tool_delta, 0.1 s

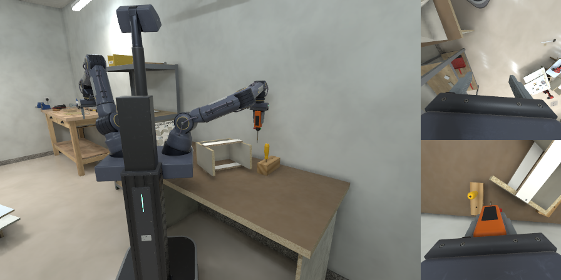R 312 267 1373, -1 100 -2, -85 1 53, 42. L -827 239 1467, -8 99 10, -85 -2 -52, 84. Base. Camera 597, 0 27 96, 100 1 0

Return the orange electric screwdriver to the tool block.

R465450527499499509490 L500500500 B500500500
